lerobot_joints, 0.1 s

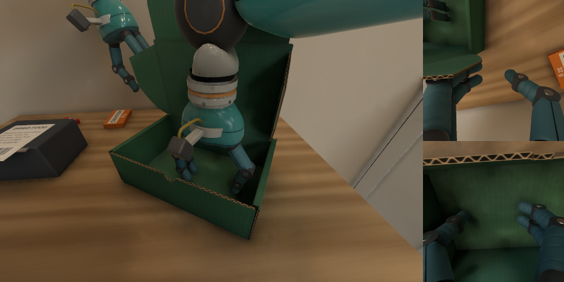R joints 88 21 -82 92 77 -79 13, 390 60 19, 2 1 -100, 23 97 1, 73, tips 0 -46 145, 12 44 147, -12 44 147. L joints 75 61 -55 78 99 -89 -71, 531 254 137, -7 -27 -96, 22 93 -28, 33, tips 0 25 145, 12 -24 146, -12 -24 147. Torso joints 472. Base. Head 12 35. Camera 192 18 240, 80 17 -57, 21 -98 0
{"right_j1.pos": 87.8, "right_j2.pos": 21.3, "right_j3.pos": -82.4, "right_j4.pos": 91.7, "right_j5.pos": 76.7, "right_j6.pos": -79.5, "right_j7.pos": 12.8, "right_grip.pos": 58, "right_thumb_x.pos": 0.0, "right_thumb_y.pos": -45.7, "right_thumb_z.pos": 145.5, "right_index_x.pos": 11.5, "right_index_y.pos": 43.9, "right_index_z.pos": 146.6, "right_middle_x.pos": -11.5, "right_middle_y.pos": 44.2, "right_middle_z.pos": 146.9, "left_j1.pos": 75.4, "left_j2.pos": 61.1, "left_j3.pos": -55.1, "left_j4.pos": 78.2, "left_j5.pos": 99.0, "left_j6.pos": -88.7, "left_j7.pos": -71.3, "left_grip.pos": 26, "left_thumb_x.pos": 0.0, "left_thumb_y.pos": 25.3, "left_thumb_z.pos": 145.2, "left_index_x.pos": 11.5, "left_index_y.pos": -24.5, "left_index_z.pos": 146.3, "left_middle_x.pos": -11.5, "left_middle_y.pos": -24.3, "left_middle_z.pos": 146.6, "t1.pos": 471.9, "forward.pos": 0.0, "left.pos": 0.0, "turn_left.pos": 0.0, "pan.pos": 11.9, "tilt.pos": 35.0}

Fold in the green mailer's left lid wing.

{"right_j1.pos": 87.5, "right_j2.pos": 20.4, "right_j3.pos": -83.4, "right_j4.pos": 90.5, "right_j5.pos": 76.2, "right_j6.pos": -79.6, "right_j7.pos": 12.8, "right_grip.pos": 57, "right_thumb_x.pos": 0.0, "right_thumb_y.pos": -43.4, "right_thumb_z.pos": 146.1, "right_index_x.pos": 11.5, "right_index_y.pos": 47.6, "right_index_z.pos": 147.7, "right_middle_x.pos": -11.5, "right_middle_y.pos": 45.1, "right_middle_z.pos": 147.6, "left_j1.pos": 69.9, "left_j2.pos": 65.2, "left_j3.pos": -51.2, "left_j4.pos": 85.0, "left_j5.pos": 104.3, "left_j6.pos": -85.7, "left_j7.pos": -70.8, "left_grip.pos": 26, "left_thumb_x.pos": 0.0, "left_thumb_y.pos": 25.1, "left_thumb_z.pos": 145.2, "left_index_x.pos": 11.5, "left_index_y.pos": -24.3, "left_index_z.pos": 146.8, "left_middle_x.pos": -11.5, "left_middle_y.pos": -24.2, "left_middle_z.pos": 146.7, "t1.pos": 471.0, "forward.pos": 0.0, "left.pos": -0.3, "turn_left.pos": 0.0, "pan.pos": 11.9, "tilt.pos": 35.0}
